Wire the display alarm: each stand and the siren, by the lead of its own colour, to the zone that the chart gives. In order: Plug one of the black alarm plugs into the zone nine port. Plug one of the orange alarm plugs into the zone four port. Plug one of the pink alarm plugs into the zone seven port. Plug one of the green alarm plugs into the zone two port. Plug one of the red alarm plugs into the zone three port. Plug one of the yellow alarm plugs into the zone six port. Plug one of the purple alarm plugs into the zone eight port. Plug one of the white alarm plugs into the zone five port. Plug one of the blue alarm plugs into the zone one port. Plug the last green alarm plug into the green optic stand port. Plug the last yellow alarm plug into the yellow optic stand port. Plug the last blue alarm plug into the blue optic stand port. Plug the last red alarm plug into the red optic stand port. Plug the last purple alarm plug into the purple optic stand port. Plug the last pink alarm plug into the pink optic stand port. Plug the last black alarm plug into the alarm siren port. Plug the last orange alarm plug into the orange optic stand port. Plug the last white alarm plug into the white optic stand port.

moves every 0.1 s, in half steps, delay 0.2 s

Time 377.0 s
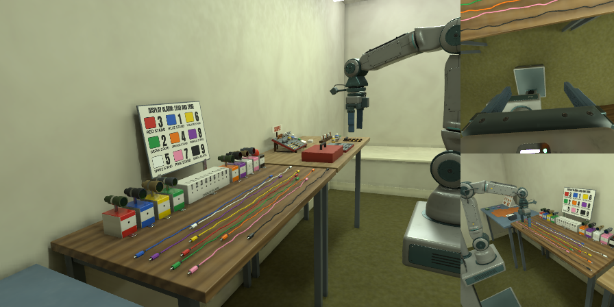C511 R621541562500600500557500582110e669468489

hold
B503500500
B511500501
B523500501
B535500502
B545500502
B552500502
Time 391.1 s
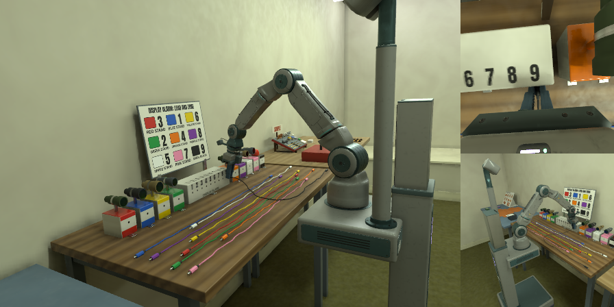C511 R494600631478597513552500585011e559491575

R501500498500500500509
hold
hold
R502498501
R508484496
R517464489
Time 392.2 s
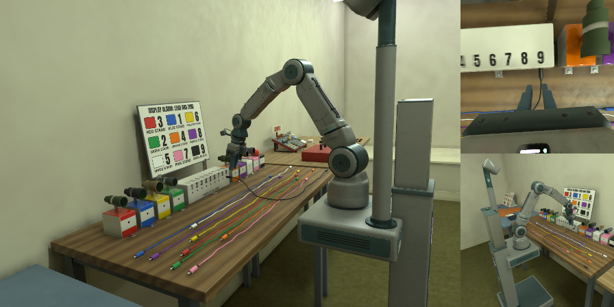C511 R500586623477596513547500588020e567483567

R491496370500462500500
R489502370500460500500
R489502370499458497500
R489502370499454497500
R489502370500454500500
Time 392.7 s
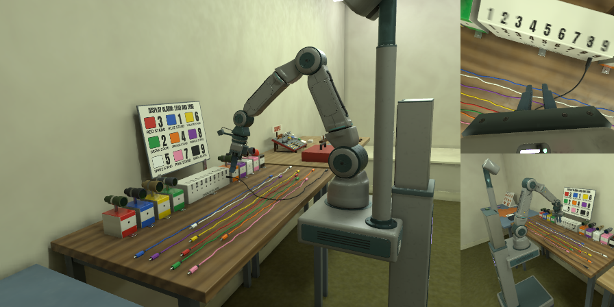C511 R498583588474596504515500599020e576475554

R489504370499454502500
R489502370498452499500
R489502370498452499500
R489502370498454499500
R489502372500454500500
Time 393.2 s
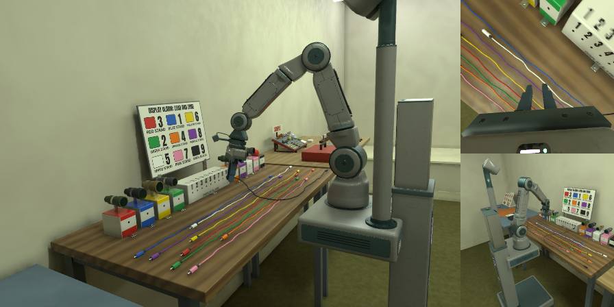C511 R495583553475597493471500596020e578473546

R489502372500456500500
R489502372498458499500
R489502372498458499500
R489506372497462501500
R490512374499466502500
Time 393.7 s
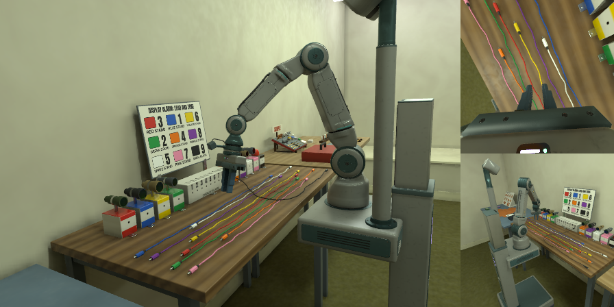C511 R492584517481597483434500575020e573474541

R492528387500470500500
R494546405500474500500
R495550433497484501500
R499540460497494501500
R500524481500498500500
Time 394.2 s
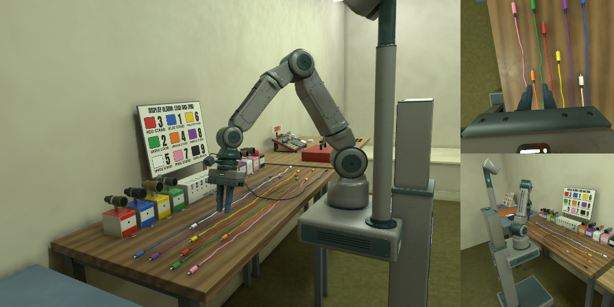C511 R490592487486597479415500553020e559479535

R499514491
R499508496
hold
hold
hold
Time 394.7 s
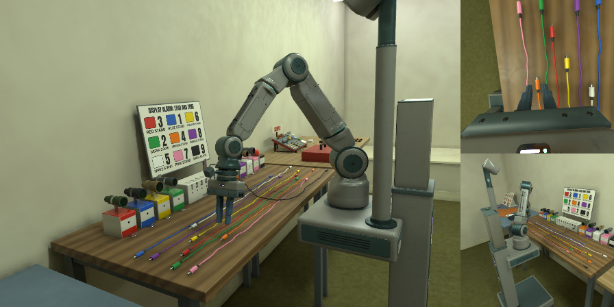C511 R489597483487597478415500552020e553483532

hold
R502522501
R502544501
R500552500
R500546500497498501500
R502532501
